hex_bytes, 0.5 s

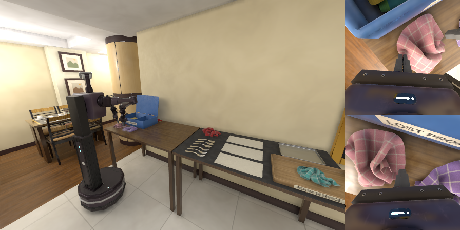R -720 623 1781, -7 99 14, 97 10 -23, 0. L -846 611 1892, 26 96 -12, 35 -21 -91, 2. Base. Camera 656, -1 26 96, 100 3 0

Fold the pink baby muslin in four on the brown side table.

8127F472A800800800FFF81180C7B3800800800FFF800800800
